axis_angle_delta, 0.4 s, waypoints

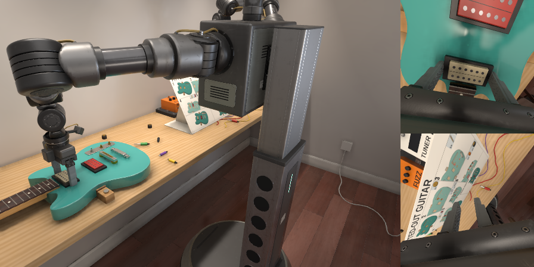R 400 -349 310, 0 0 -100, -74 -67 0, 28. L 385 547 60, 0 1 -100, -100 -1 0, 87. Base. Camera -388 849 560, 54 -72 -43, -79 -61 3

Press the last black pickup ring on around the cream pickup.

right position: 0.0 -0.1 -0.1
left position: 0.1 -0.1 0.2; rotation: -0.90 0.44 0.00 0.7; gripper: 10.0
base: 0.0 0.0 0.0
